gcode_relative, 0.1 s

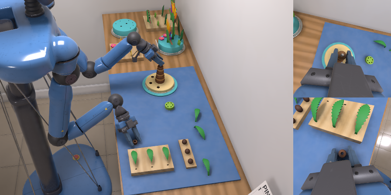R 329 -337 847, 17 -65 -74, -96 -26 1, 37. L 641 21 1003, 64 -17 -75, -25 -97 0, 28. Base. Camera -82 -1389 2193, 30 67 -68, 91 -41 0

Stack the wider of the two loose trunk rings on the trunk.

T1 G91 G1 X0.0 Y0.0 Z0.0 A0.0 B0.0 C0.0 S33.2
T2 G91 G1 X0.2 Y-0.1 Z-3.6 A0.0 B0.0 C0.0 S24.3
